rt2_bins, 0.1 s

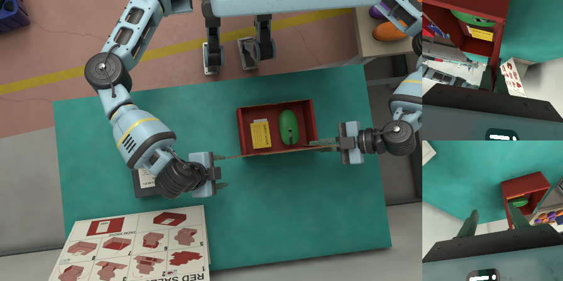R 636 -173 968, 2 55 -84, -100 4 0, 64. L 600 99 963, -4 -82 -57, 100 -4 0, 8. Base. Camera 603 -208 1869, -6 2 -100, 13 99 1

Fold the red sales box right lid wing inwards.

0 128 128 128 128 128 128 107 128 128 128 128 128 128 243 128 128 128
